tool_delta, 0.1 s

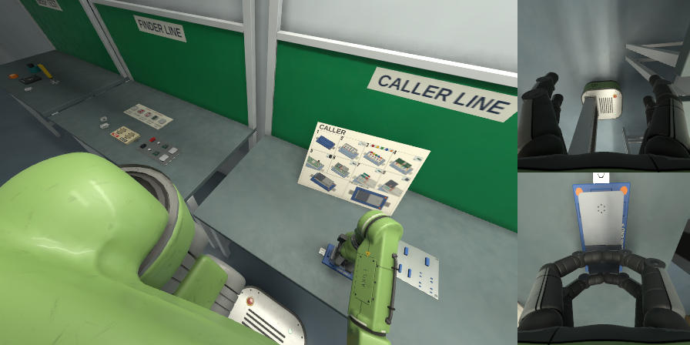R 295 695 176, 0 100 1, -53 0 -85, 0, tips 18 -8 131, 18 5 131, -18 6 131, -18 -6 131. L -492 654 261, 0 100 0, 61 0 79, 126, tips 18 74 147, 18 -74 147, -18 -74 147, -18 74 147. Base. Camera 750, 0 78 62, 100 0 0

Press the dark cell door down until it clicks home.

R500500502500500500501t500502499i500497498m500496498r500504498 L500500500500500500500
